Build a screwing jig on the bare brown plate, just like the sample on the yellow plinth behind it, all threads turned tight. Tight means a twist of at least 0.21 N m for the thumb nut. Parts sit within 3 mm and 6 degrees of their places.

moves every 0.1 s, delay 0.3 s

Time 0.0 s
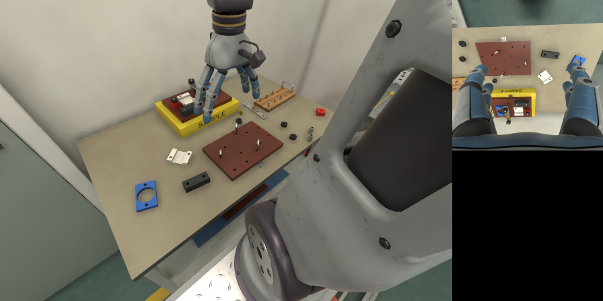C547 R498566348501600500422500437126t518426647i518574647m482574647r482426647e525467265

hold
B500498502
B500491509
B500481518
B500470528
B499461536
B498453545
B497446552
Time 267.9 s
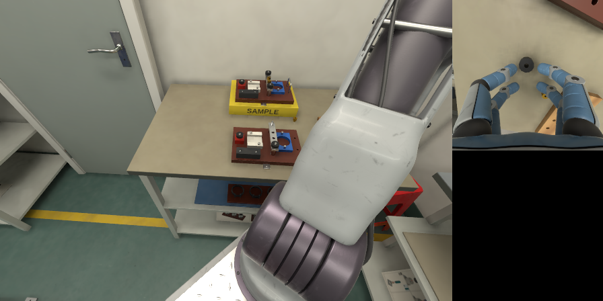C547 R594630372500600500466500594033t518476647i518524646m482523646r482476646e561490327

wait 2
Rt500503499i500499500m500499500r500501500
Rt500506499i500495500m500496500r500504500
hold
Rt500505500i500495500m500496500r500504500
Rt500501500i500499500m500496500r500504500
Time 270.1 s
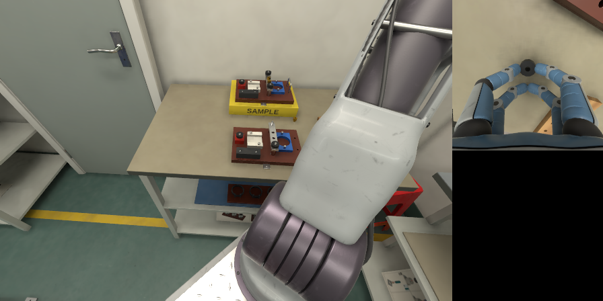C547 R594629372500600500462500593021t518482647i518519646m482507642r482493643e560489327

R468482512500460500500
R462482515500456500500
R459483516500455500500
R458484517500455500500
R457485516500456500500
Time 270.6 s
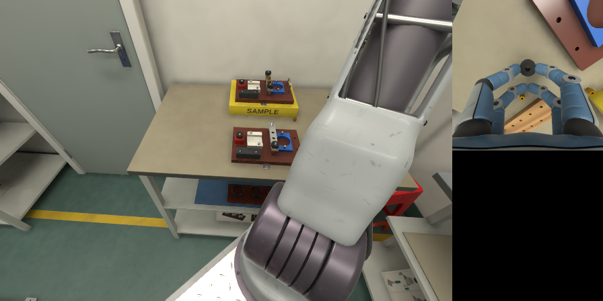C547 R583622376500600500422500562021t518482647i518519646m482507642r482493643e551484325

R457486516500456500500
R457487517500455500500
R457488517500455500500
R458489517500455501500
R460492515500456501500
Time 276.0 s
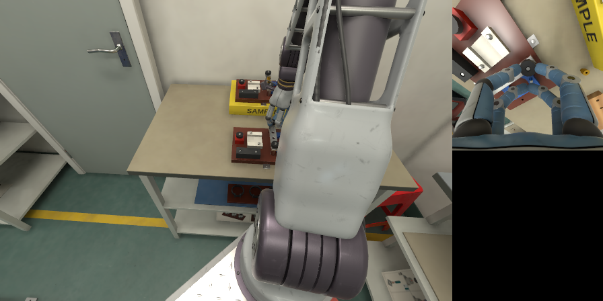C547 R543617389500600500578500563020t518483646i518519647m482506642r482494643e532482328

R490500501500564501500
R490500503500564501500
R491501505500564501500
R492500507500564501500
R494500508500564501500
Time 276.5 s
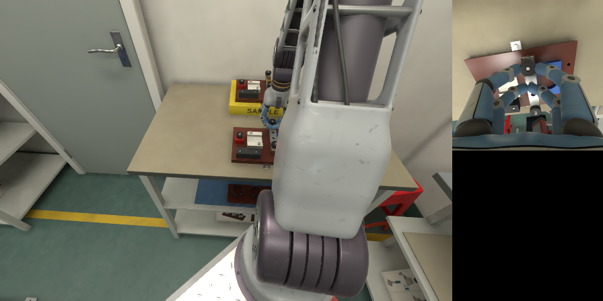C547 R538617389500600500591500459020t518483646i518520647m482506642r482494643e530482328

R496500508500560501500
R498500506500539501500
R499500502500517500500
R500500500500503500500
hold
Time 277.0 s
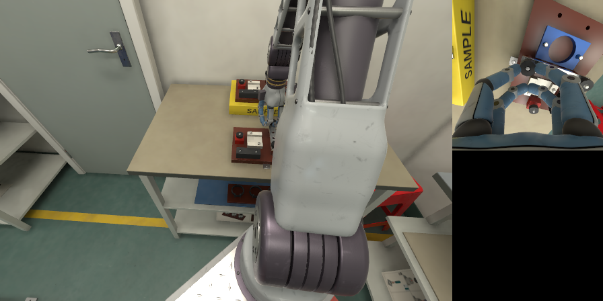C547 R536617392500600500516500401020t518483647i518519647m482506642r482494643e529483330

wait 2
Rt500506498i500491497m500498499r500502499
R500500499500499500500t500501500i500499500m500499500r500501500
R500500499500497500500t500499500i500501500m500501500r500499500
R500501499500492500500
R501501496500474500500t500500499i500501500m500501500r500499500
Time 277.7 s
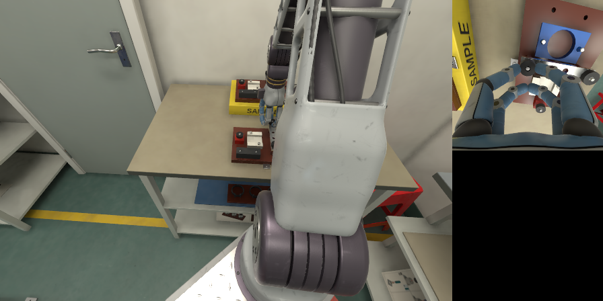C547 R536617392500600500514500401022t518482647i518519647m482507642r482493643e529483330

R502500493500454500500t500499500i500501500m500501500r500498500
R504500492500441499500t500496500i500504500m500504500r500496500
R507500493500437499500i500505499r500496500
R509500494500436499500
R510500495500436500500t500500499i500500499m500507502r500493502
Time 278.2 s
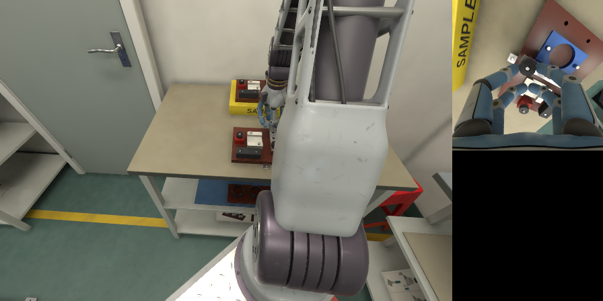C547 R537617390500600500564500423027t518479647i518523647m482509643r482491643e529482329

R510500498500436500500t500501500i500497500m500509503r500491503
R510500500500436499500t500501500m500509503r500491503
R510500503500435499500m500506502
R509500505500435499500r500497501
R508500507500436500500m500502501
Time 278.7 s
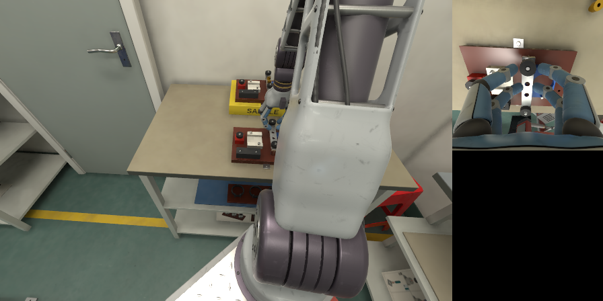C547 R541617388500600500598500522030t518477647i518523646m482519645r482481645e531482328

R506500508500436499500
R505500509500435499500r500499500
R502500510500435499500
R500500510500436500500
R497500510500436500500
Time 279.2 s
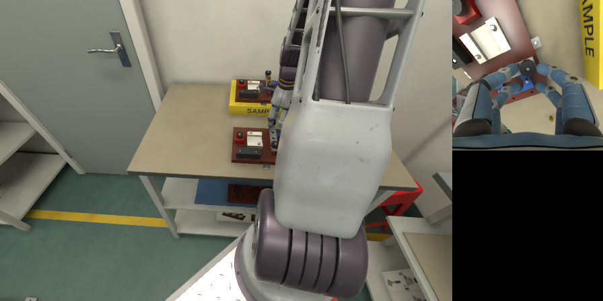C547 R545617392500600500523500597029t518478647i518523646m482522647r482478646e533483330

R495500509500435499500
R493500509500435499500
R492500507500436499500
R491500504500436500500
R490500502500436500500
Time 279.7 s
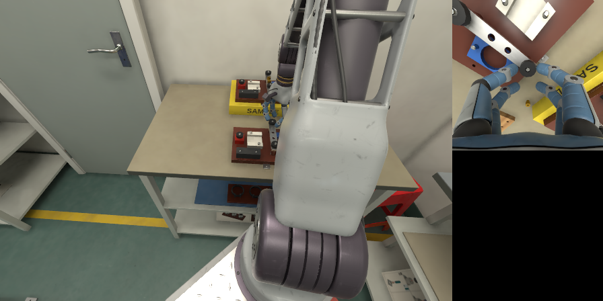C547 R544617396500600500423500564029t518477647i518523646m482522647r482478646e532485332

R490500500500435499500
R490500498500435499500
R491500495500436500500
R492500494500436500500
R493500493500440500500
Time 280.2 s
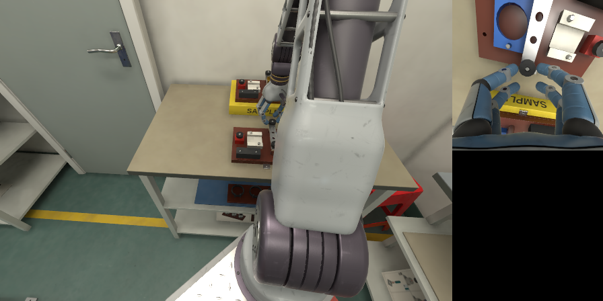C547 R539617397500600500409500459029t518477647i518523646m482522647r482478646e530485333

R496500495500460499500
R499500497500483500500
hold
hold
hold
